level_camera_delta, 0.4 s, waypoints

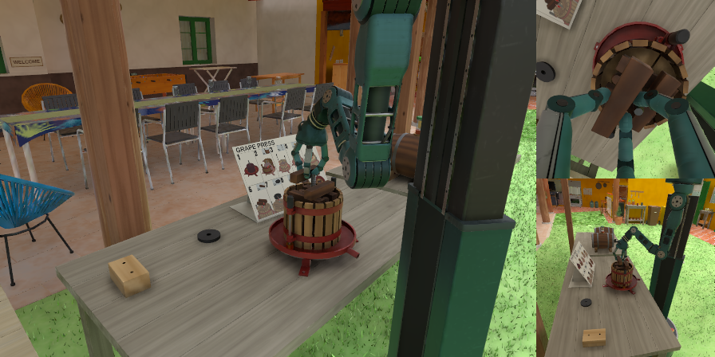R 119 359 1060, -7 100 6, 71 9 -70, 30, tips 0 -31 153, 16 9 152, -18 10 151. Base. Camera 619, 0 34 94, 100 1 0

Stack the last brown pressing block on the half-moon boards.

R500507500501499500485t500507497i498496498m500497500 B500500500
